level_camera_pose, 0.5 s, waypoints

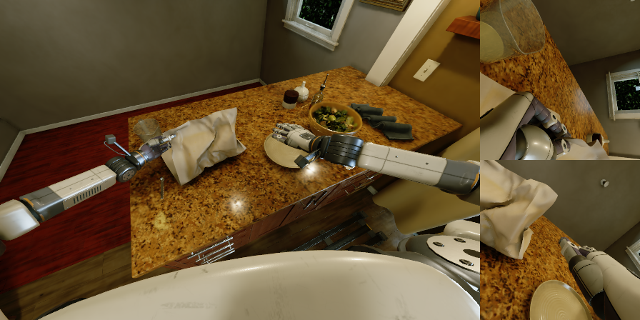R 178 463 391, -11 96 25, -41 -27 87, 27, tips 56 104 74, 26 139 102, 4 153 102, -18 145 98, -40 122 85. L -287 479 489, 87 -12 48, 36 -50 -79, 0, tips 13 -41 125, 20 -51 126, 5 -49 126, -12 -47 122, -28 -90 109. Base. Head -9 53. Camera 1597, 0 80 60, 100 0 0
R544616348489596525459473587027t500500500i500500500m500500500r500500500l500500500 L428620372587488548536450421000t500500500i500500500m500500500r500500500l500500500 B500500500 E500500

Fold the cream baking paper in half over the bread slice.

R545616348489596525459473587029i500505495m500499500 L420620369587488548536450421000t504481492i499512495m500506497 B510465500 E499500
